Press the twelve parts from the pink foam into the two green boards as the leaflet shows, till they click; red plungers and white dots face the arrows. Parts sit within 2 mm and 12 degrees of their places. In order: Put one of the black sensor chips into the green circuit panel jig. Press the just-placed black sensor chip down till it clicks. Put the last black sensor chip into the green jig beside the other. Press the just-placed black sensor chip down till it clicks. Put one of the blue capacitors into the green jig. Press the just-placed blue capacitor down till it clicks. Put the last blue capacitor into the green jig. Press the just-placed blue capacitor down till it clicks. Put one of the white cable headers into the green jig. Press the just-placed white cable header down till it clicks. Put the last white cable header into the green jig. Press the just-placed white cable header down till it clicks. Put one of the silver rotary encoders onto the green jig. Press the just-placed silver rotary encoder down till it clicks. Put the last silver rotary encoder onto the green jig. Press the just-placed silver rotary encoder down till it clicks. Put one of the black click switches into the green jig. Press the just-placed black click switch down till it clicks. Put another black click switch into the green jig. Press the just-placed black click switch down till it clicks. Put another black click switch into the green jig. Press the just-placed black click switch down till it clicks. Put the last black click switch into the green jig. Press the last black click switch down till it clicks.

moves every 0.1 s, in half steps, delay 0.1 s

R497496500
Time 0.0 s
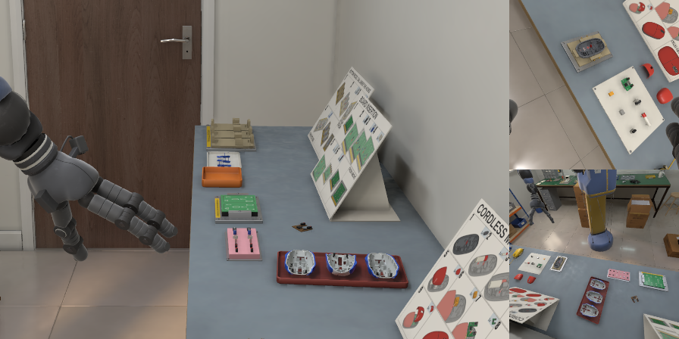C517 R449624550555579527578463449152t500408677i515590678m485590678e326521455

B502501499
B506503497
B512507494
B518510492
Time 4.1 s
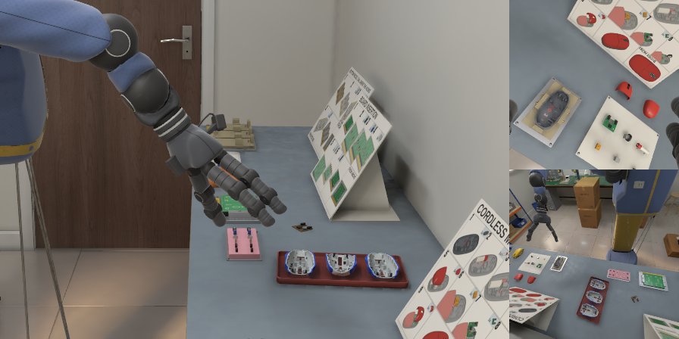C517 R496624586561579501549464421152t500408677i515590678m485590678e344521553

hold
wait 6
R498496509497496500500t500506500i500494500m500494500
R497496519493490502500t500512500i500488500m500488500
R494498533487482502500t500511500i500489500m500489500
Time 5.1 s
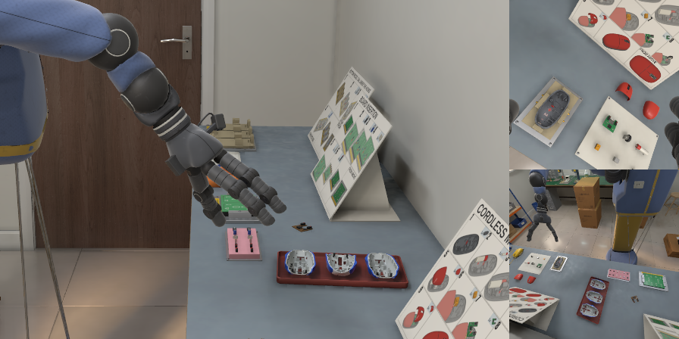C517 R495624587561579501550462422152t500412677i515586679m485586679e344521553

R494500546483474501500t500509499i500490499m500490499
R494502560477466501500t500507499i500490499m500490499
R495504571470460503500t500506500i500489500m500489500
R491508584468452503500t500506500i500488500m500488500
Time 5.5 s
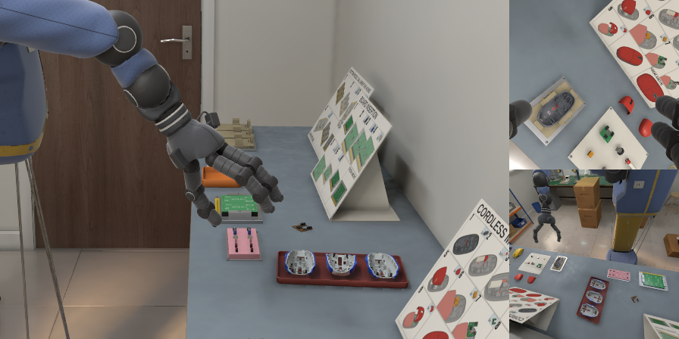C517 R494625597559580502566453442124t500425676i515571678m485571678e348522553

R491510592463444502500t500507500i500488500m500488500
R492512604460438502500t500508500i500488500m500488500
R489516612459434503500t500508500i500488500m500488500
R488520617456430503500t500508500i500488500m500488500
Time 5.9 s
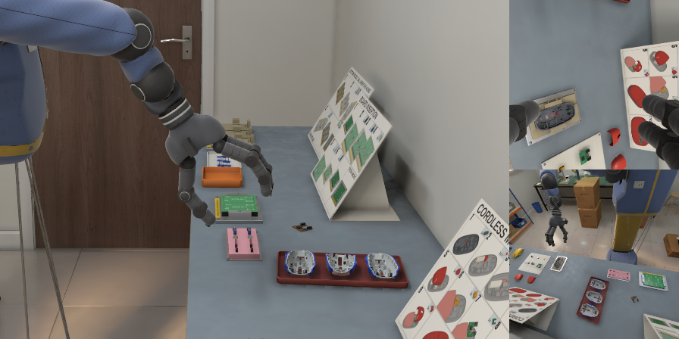C517 R493628618557582504582444491102t500433677i515557678m485557678e359527551

R488520617455428502500t500509500i500488495m500488495
R489520609460432502500t500509500i500488490m500488490
R490520602463438502500t500510500i500487483m500487483
R490522597466442501500t500509500i500488487m500488487
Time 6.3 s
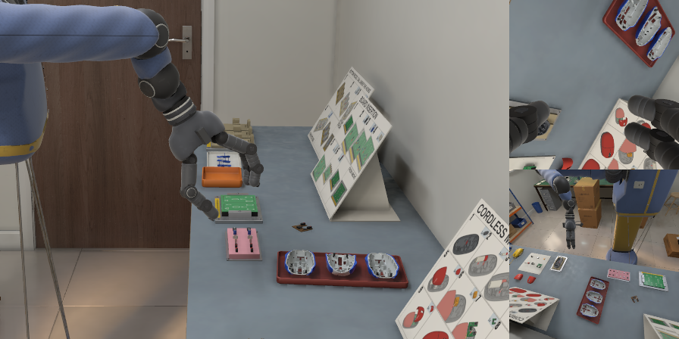C517 R491633643553585507571451550075t500443677i515541671m485541671e379544550

R491522595467444500500t500511493i500489492m500489492
R491520592469444499500t500512489i500490498m500490498e602594537
R493520588470446500500t500512484i500488499m500488499e599582540
R493516570476458500500t500512488i500488500m500488500
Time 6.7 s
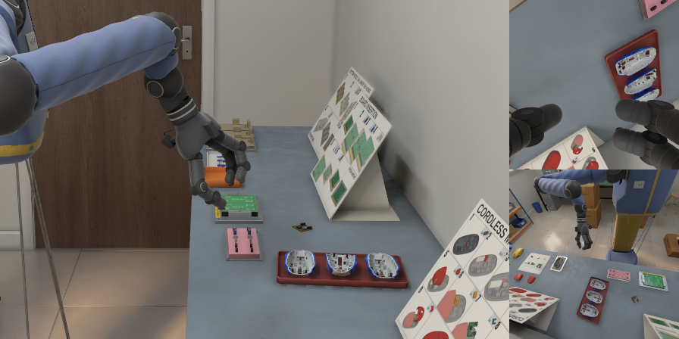C517 R489638663550586509540468586046t500458669i515527660m485527660e403567556

R492512553482468499500t500510493i500495500m500495500e555530526
R494510546486474501500t500508498i500495500m500495500e543500518
R495510544487476499500t500506500e542490519
R495510544487474499500t500505500e539488520
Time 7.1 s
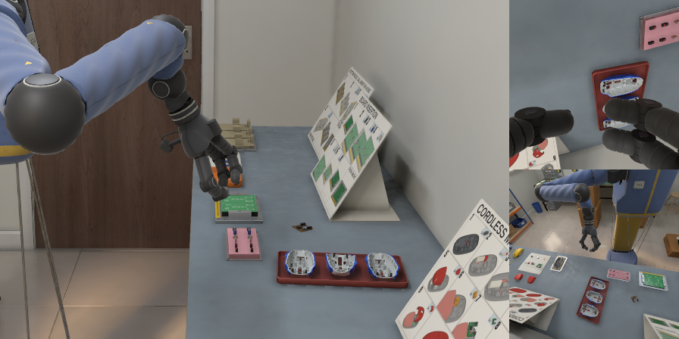C517 R488642675548587510517480596025t500471659i515518660m485518660e419576563

R493508543486474501500t500507500i500499500m500499500e540484518
R494510548484470499500t500507500e548484525
R492516565480458498500t500506500e564484537
R491522578477450498500t500501499e576484548
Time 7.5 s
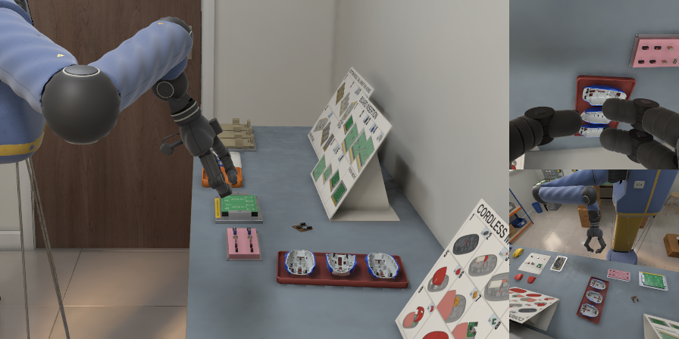C517 R488645685546588511494491599016t500478659i515517660m485517660e432573570

R491522584474446498500t500502498i500498499m500498499e585484559
R489528595473440497500t500501499i500499499m500499499e592486574
R489532607470432497500t500503499i500498499m500498499e602474588
R489534609470428497500t500502501i500501501m500501501e599454599
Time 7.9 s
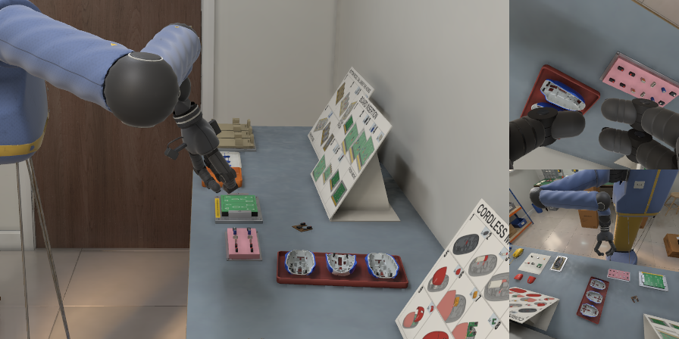C517 R486651704543589513451511587013t500480658i515516659m485516659e453570585

R488534608471428496500t500501501i500501501m500501501e589456604
R486534604473432494500e582466603
R487532600476434494500e572458602
R490530591480440495500e562444598
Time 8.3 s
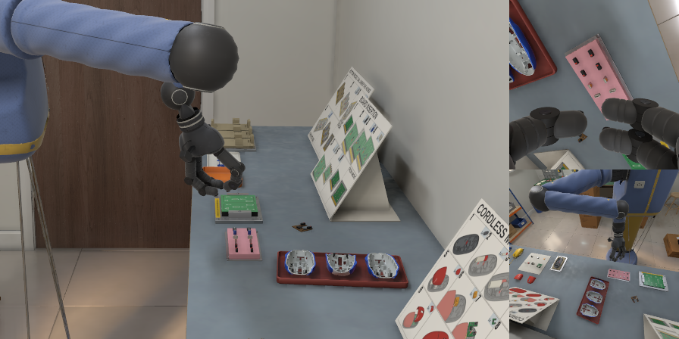C517 R484660728539591515416529545012t500482659i515516660m485516660e476561611

R489526580481446497500e545452587
R493518567484454496500e530482565
R493518556489462498500e519510542
R493512540491474498500
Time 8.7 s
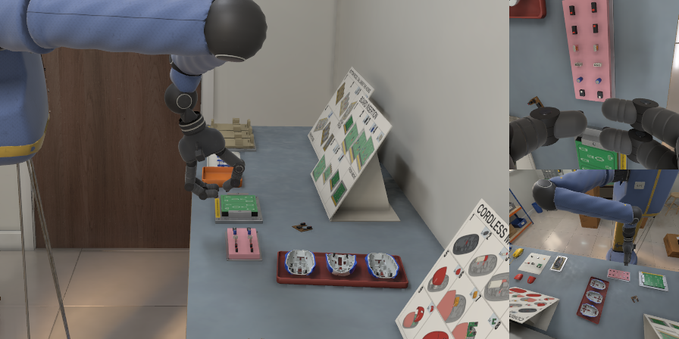C517 R483666744536592516407536505012t500482659i515516660m485516660e488551634

R494508524496484499500
R496502516499490499500
hold
R497498503
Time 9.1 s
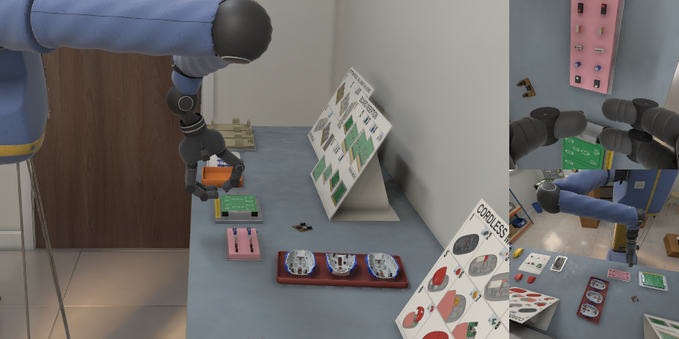C517 R482668749535592517407537493012t500482659i515516660m485516660e491553640

hold
hold
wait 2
R497494503
hold
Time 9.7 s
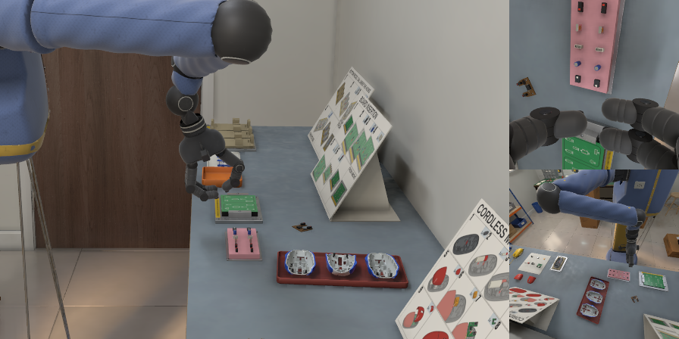C517 R482668749535592518407537493012t500482659i515516660m485516660e491553640

hold
hold
R500498503499502504500
R506500505499504507500
R513504507498508511500
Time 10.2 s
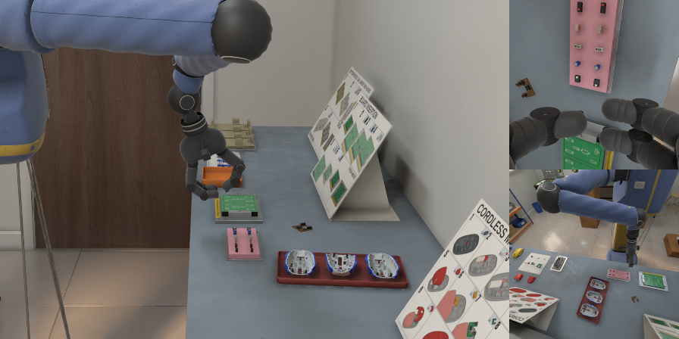C517 R483668749534593517406535494012t500482659i515516660m485516660e491552640

R522512506496510516500
R527520509497514519500
R530526509495516523500
R533534508494518524500
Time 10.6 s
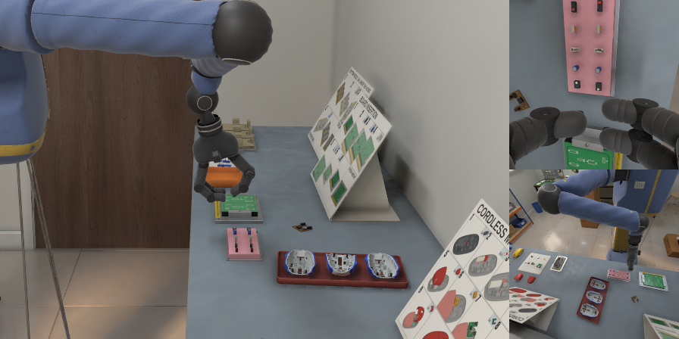C517 R488672750523597512403523502012t500482659i515516660m485516660e491553641

R534540510494518524500
R534544510493518523500e508526527
R533544508491518522500e510524531
R527542509492516517500e508526529
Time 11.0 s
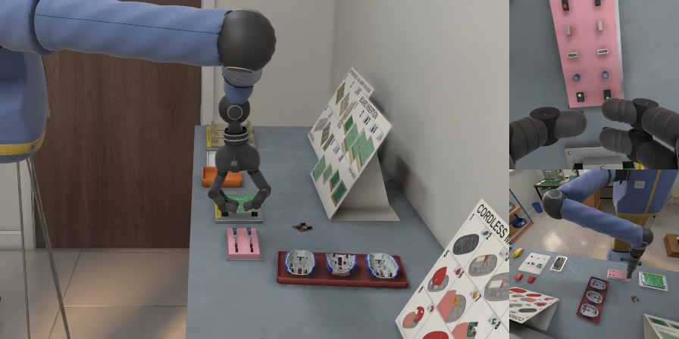C517 R495681752506600505401505515012t500482659i515516660m485516660e493558646

R523538507494512516500e507526525
R516526506495508512500
R507516504497506506500
R504506501499504501500
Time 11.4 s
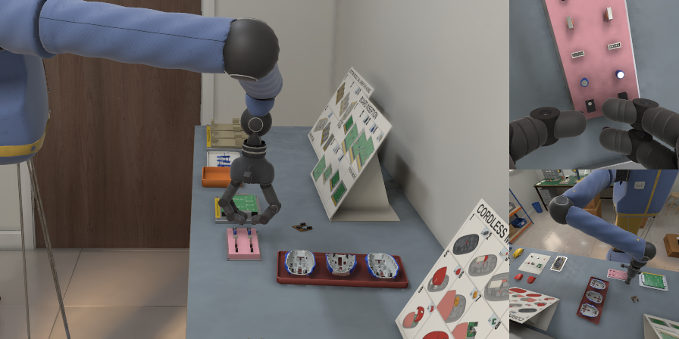C517 R500689753495600501403495523012t500482659i515516660m485516660e495563653

R500502500
hold
hold
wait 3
R499506501499500499500
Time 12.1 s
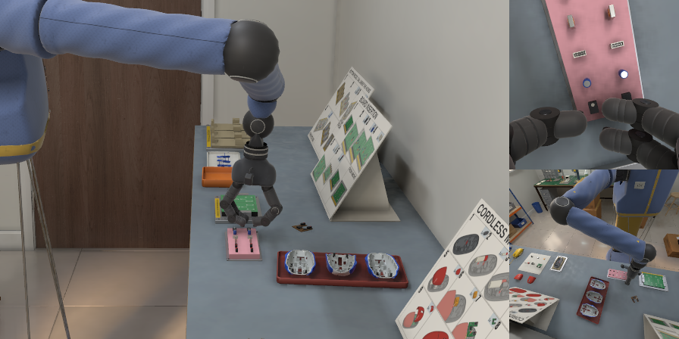C517 R500690753494600500403494524012t500482659i515516660m485516660e495564653

R499512501
R499510501
R499504501
hold
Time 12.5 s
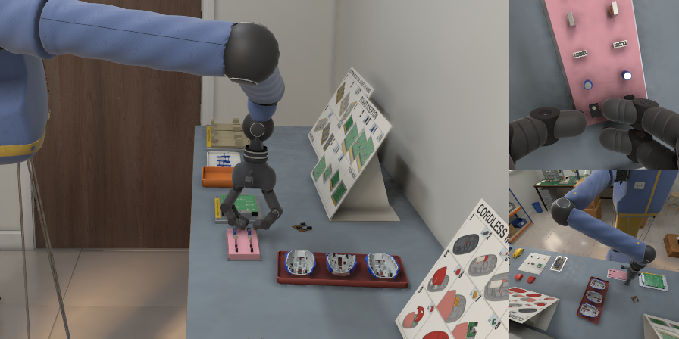C517 R500692753495600500403495524012t500482659i515516660m485516660e495565654

hold
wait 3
Rt500505500i500495500m500495500
hold
Rt500505500i500495500m500495500
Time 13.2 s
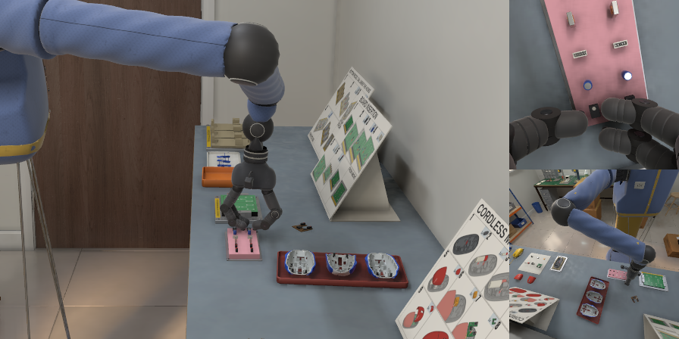C517 R500693753495600500403495524008t500484659i515514660m485514660e495565654

Rt500504500i500495500m500495500
Rt500504500i500495500m500495500
Rt500500499i500499499m500500499
Rt500501498i500497498m500500499
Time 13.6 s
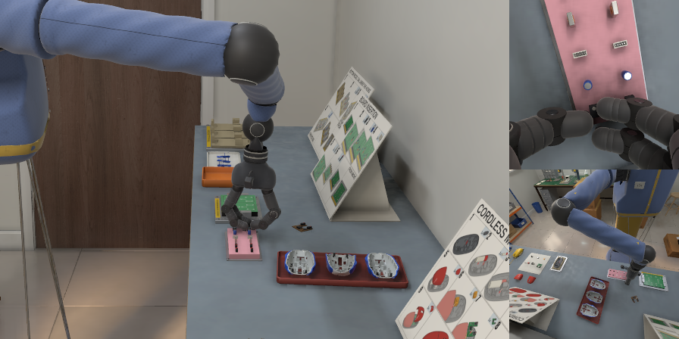C517 R500692753495600500403495524000t500487660i515511662m485508660e495565654

Rt500502497i500497497m500500499
R499494501m500499499
R499490501t500504498i500495498m500498499
R499478501
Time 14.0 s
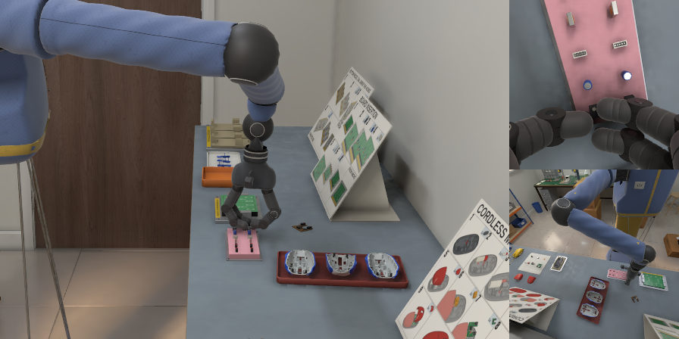C517 R500692753495600500403495524000t500487658i515512661m485509659e495565654

R497462503499498499500t500503499
R495452512499486499500i500494497
R490454529501468499500m500499500e507460522
R484466545501450499500
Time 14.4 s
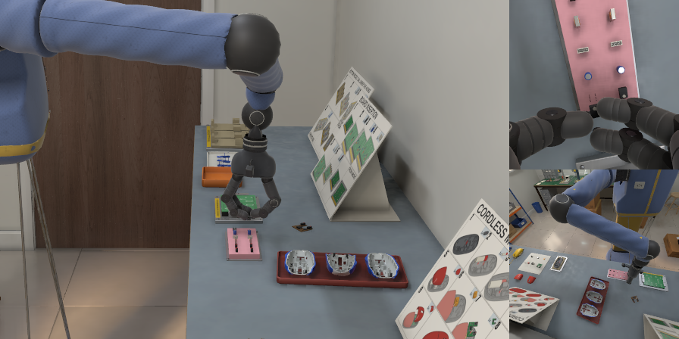C517 R500684754496600499402496517000t500487658i515512661m485507659e495561654

R481476559499432499500e516438577
R478488569499418499500e515440593
R475492578499406499500e511460597
R472498578499402501500e507478599
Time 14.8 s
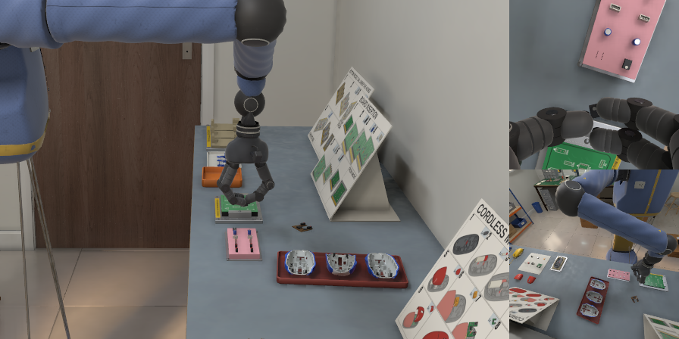C517 R496680768498600497407497462000t500487659i515511661m485507659e498549670

R474498579499402501500e503478600
R475504572499410501500e500482592
R479510565500424500500
R482516549500442500500
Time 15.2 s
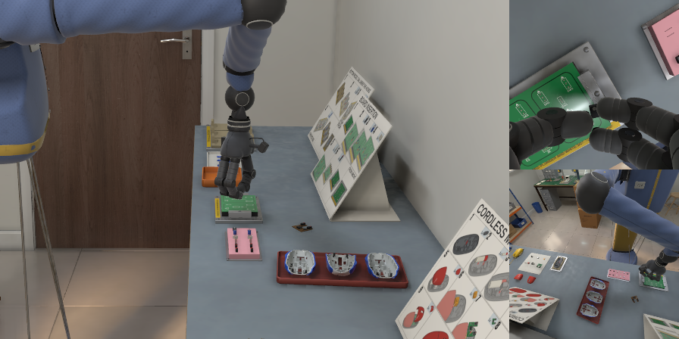C517 R491681784499600495454495411000t500487659i515511661m485507659e499543692

R488520527500464500500e499524534
R495520514500482500500e502534510
R497514506
R496508502
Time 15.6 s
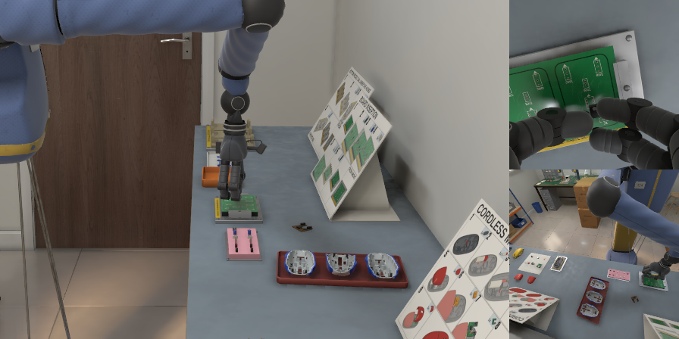C517 R489686790500600494477494403000t500487659i515511661m485507659e499546701

R497504500
hold
hold
hold
Ri500493496
